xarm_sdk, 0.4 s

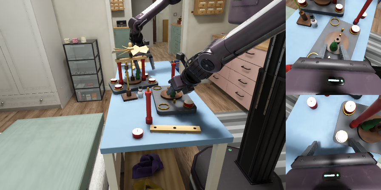R 513 -327 877, -24 35 -90, 80 60 2, 110. L 427 39 886, 25 -67 -70, -94 -35 0, 41. Base. Camera 595 684 1193, -5 -90 -44, -100 7 -4
right.set_servo_cartesian([513.1, -327.1, 876.6, 178.9, -25.3, 127.3])
right.set_gripper_position(847)
left.set_servo_cartesian([427.3, 39.3, 886.0, -179.9, -45.7, -69.3])
left.set_gripper_position(314)
base.move(0.0, 0.0, 0.0)

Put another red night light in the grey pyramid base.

right.set_servo_cartesian([505.5, -311.1, 866.1, 179.1, -25.2, 127.0])
left.set_servo_cartesian([437.0, 75.9, 934.0, -179.8, -41.6, -69.3])
left.set_gripper_position(399)
